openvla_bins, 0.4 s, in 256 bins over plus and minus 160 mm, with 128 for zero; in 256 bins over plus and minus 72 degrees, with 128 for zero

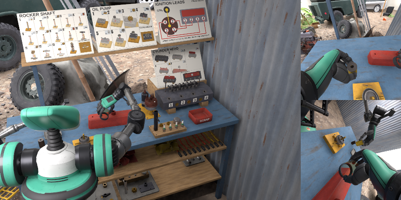R -295 87 1879, -31 66 68, -80 21 -57, 49, tips 16 13 125, 21 77 126, 4 77 125, -13 71 122, -28 73 109. L -506 126 1784, 43 56 71, 59 42 -69, 30, tips 15 -23 124, 21 -68 126, 3 -68 125, -12 -63 122, -28 -64 109. Base. Camera 1186, 0 -86 -51

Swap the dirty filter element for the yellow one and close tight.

128 128 128 128 128 128 89 128 128 128 128 128 128 128 128 128 128 128 128 128 128 128 177 145 106 128 135 132 39 128 128 128 128 128 128 128 128 128 128 128 128 128 128 128 128 128 128
